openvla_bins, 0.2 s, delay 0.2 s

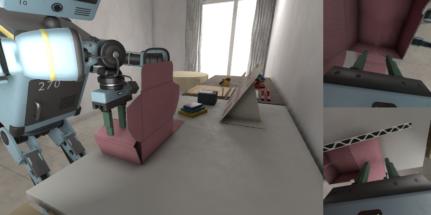R -132 59 534, 2 94 34, -46 31 -83, 44. L -26 21 766, 1 96 29, -88 -13 46, 52. Base. Camera 331, 0 -96 -30

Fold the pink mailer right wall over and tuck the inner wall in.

130 129 132 126 128 129 154 128 128 128 128 128 128 127 128 128 128
